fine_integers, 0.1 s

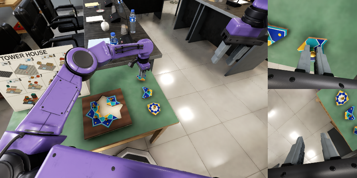R 480 -246 331, 0 0 -100, 0 100 0, 40. L 624 47 50, 0 0 -100, 84 54 0, 15. Base. Camera 123 13 574, 58 10 -81, 18 -98 0
48033,-24618,33075,32,-31397,-49,3968,62409,4687,4991,-15035,-27579,-14,1469,0,0,0

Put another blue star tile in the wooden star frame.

47994,-24609,33090,33,-31402,-46,3968,62324,4664,8474,-15034,-27583,-2,0,21,-2,-5
